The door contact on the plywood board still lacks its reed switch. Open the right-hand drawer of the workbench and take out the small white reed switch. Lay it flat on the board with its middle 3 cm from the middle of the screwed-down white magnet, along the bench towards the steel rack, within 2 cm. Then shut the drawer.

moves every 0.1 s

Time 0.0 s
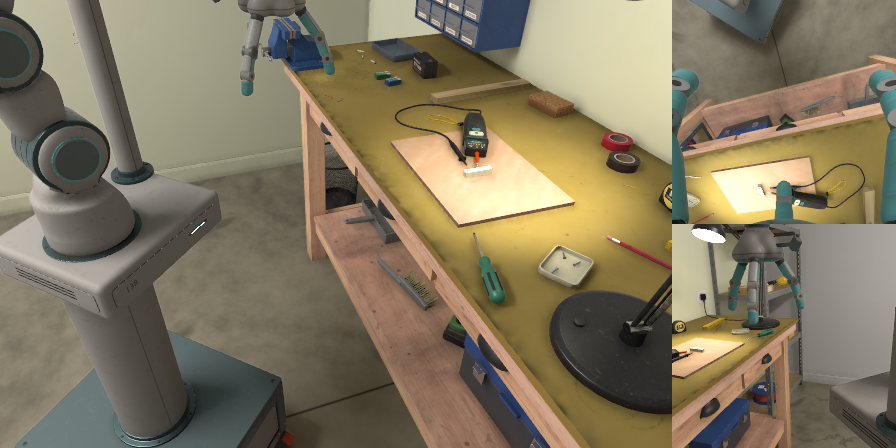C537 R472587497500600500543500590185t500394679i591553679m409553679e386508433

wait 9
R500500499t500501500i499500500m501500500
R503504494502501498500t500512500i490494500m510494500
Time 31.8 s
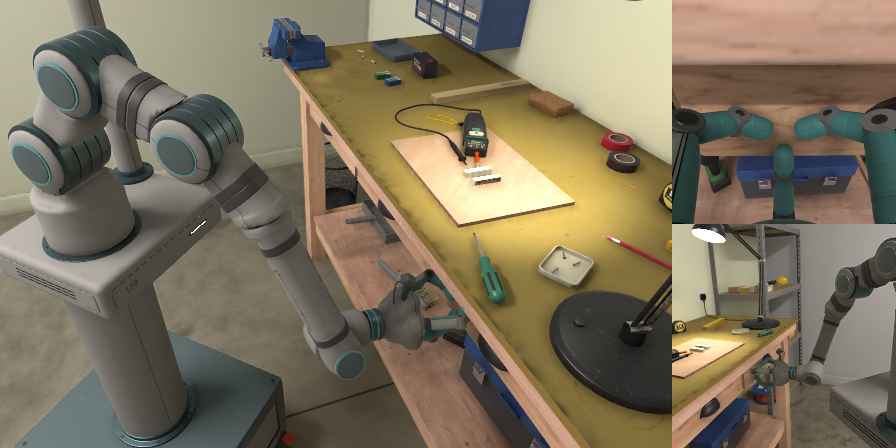C537 R564682425594510533524550417024t500477659i519511659m482510660e453579408

R508499502t500505499i493496497m508496495
R499499499t500499506i501500505m500500503
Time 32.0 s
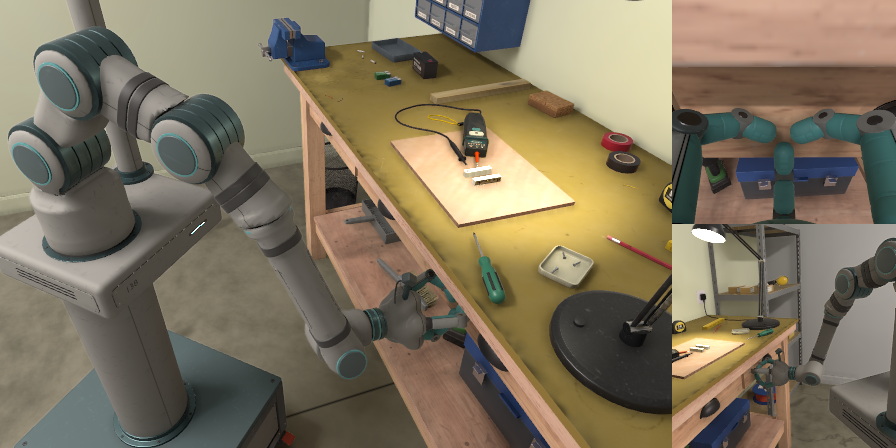C537 R565682425594510533524550417014t500481656i514508656m487508657e453579408

R488499494t500484517i515508516m488507512e492496498
R472500489t500476519i523513519m475514520
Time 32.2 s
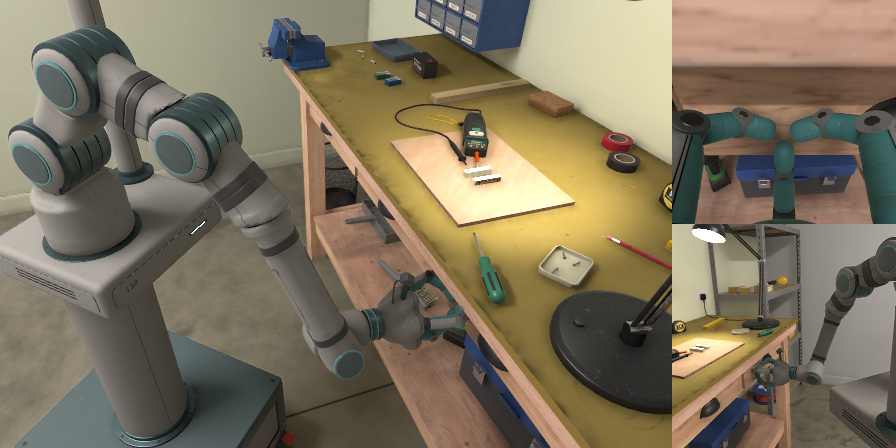C537 R562682424594510533524550417022t500477664i518510663m484509662e452579408

R460500486t500478514i518511513m480512514
R454500484t500487507i513508508m484509510
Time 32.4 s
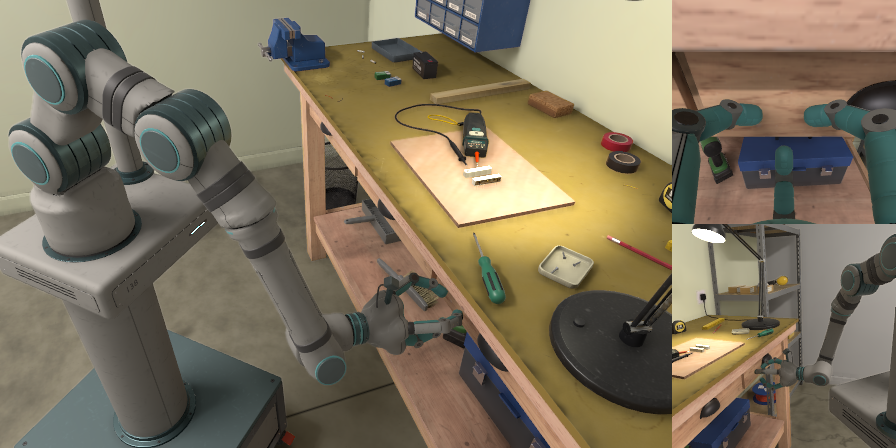C537 R554682421594511533523550416057t500460676i533519675m468519675e448576405

R451500482
R454500484
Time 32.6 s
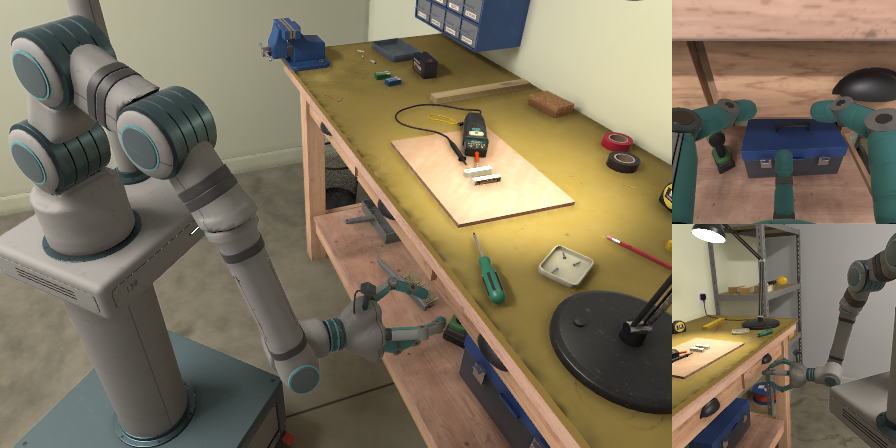C537 R543682417594511533523550416069t500455679i538522678m462522678e444574402

R461500487
R472500490
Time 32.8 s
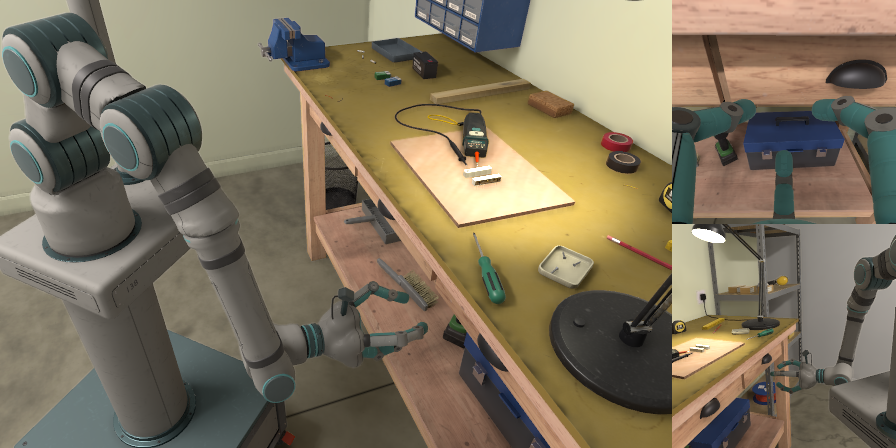C537 R534682414594511533523550416071t500455679i539522678m461523679e440572399

R482499493
R491500497
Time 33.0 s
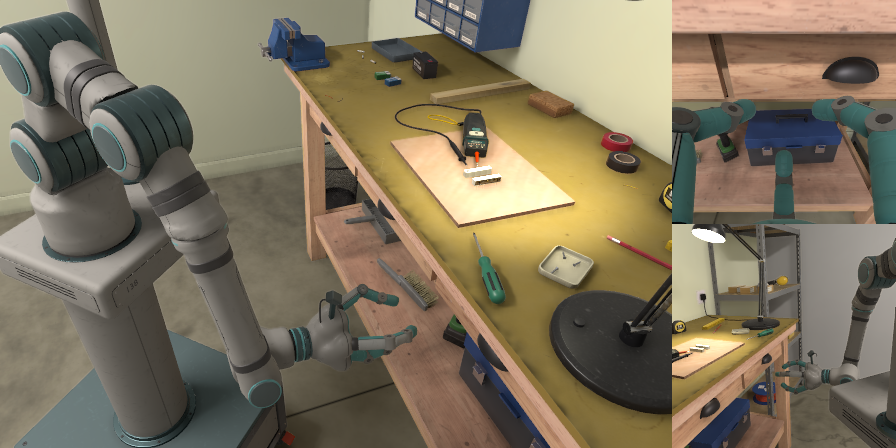C537 R530682413594511533523550416071t500455679i539523678m461523679e438572397

hold
hold
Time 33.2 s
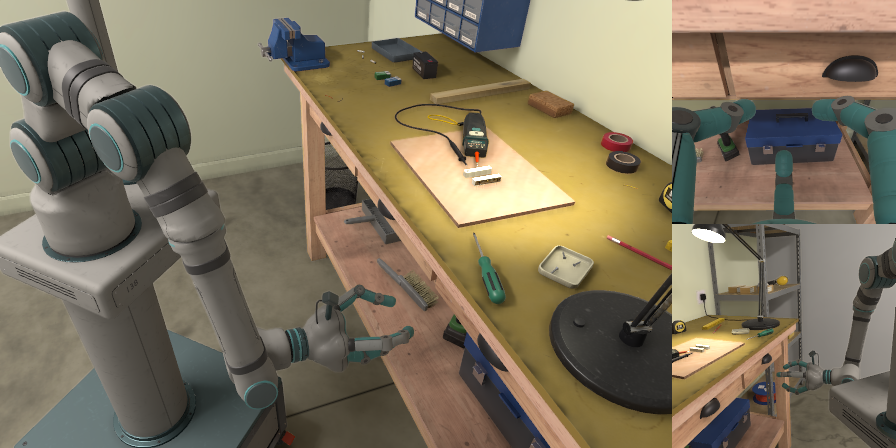C537 R529682413594511533524550416071t500455679i539523678m461523679e438572397

hold
hold
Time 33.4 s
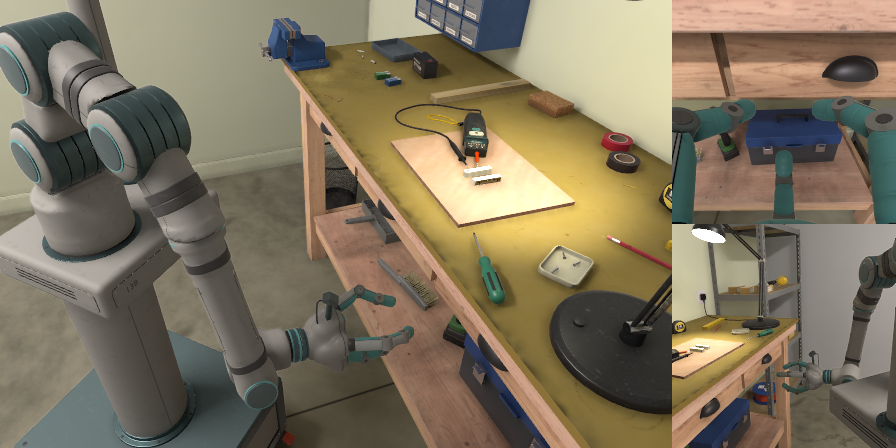C537 R529682413594511533524550417071t500455679i539523678m461523679e438572397

hold
hold
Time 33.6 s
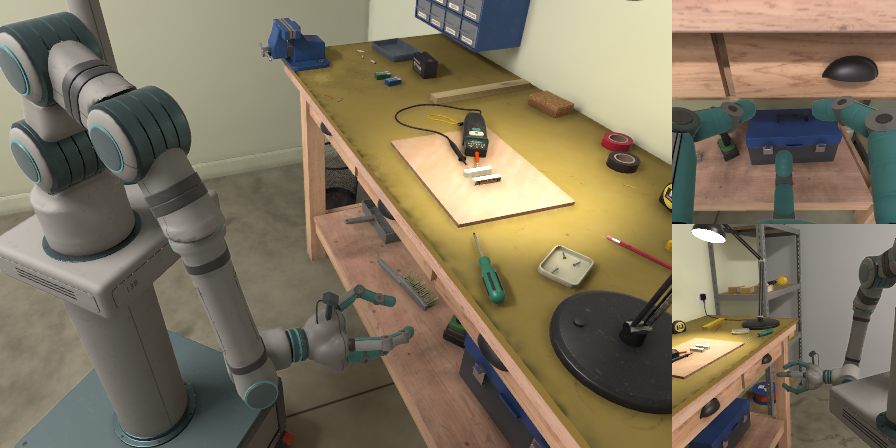C537 R529682413594511533524550417071t500455679i539523678m461523679e438572397

hold
hold
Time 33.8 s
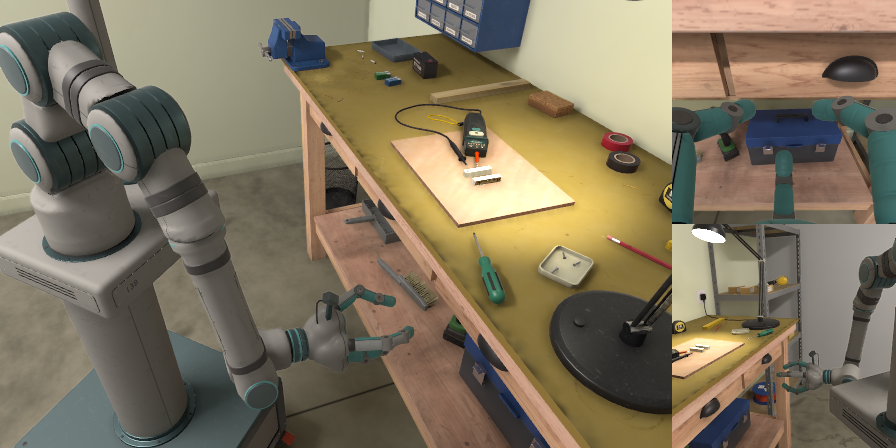C537 R529682413594511533524550417071t500455679i539523678m461523679e438572397

done
